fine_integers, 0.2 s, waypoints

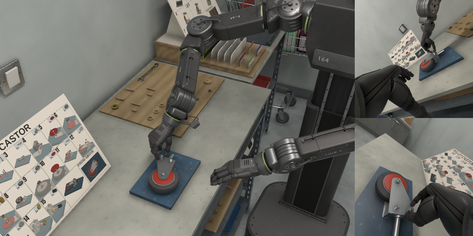R 556 -429 70, 0 0 -100, 94 -35 0, 8, tips 15 25 104, 13 53 105, 6 38 59, -8 34 53, -18 34 47. L 589 -168 116, 12 -27 -96, -41 87 -29, 81, tips 13 10 103, 18 -89 104, 3 -90 105, -11 -90 102, -24 -88 86. Base. Camera 1316 100 938, -68 -41 -61, -52 85 0
55559,-42868,7008,25840,17837,9,813,1472,2452,10397,1324,5293,10500,559,3758,5865,-809,3390,5279,-1808,3350,4719,58860,-16763,11649,-6618,29738,-4449,8060,1265,1040,10328,1773,-8906,10425,334,-8955,10524,-1054,-9009,10211,-2366,-8788,8574,0,0,0

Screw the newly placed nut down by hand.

55559,-42886,7008,25843,17835,8,525,340,2714,10395,2304,5033,10500,557,3751,5822,-816,3399,5280,-1774,3399,4671,58845,-16772,11651,-6619,29738,-4449,8060,1263,1036,10330,1774,-8905,10425,334,-8955,10525,-1055,-9011,10210,-2367,-8788,8574,3,2,4
